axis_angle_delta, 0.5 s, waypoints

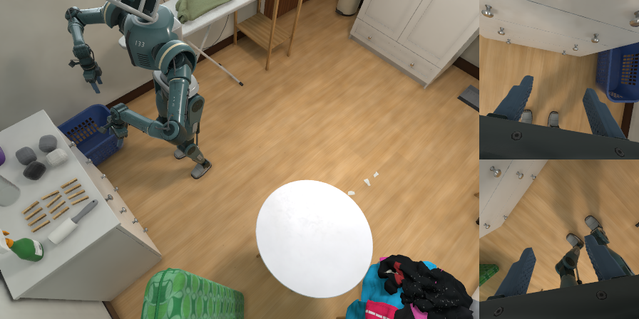R 323 -195 993, 9 8 -99, -59 -80 -12, 65. L 431 122 955, 37 -20 -91, -10 -98 17, 66. Base. Camera 509 1066 2134, -34 -33 -88, -73 69 2

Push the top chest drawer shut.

done
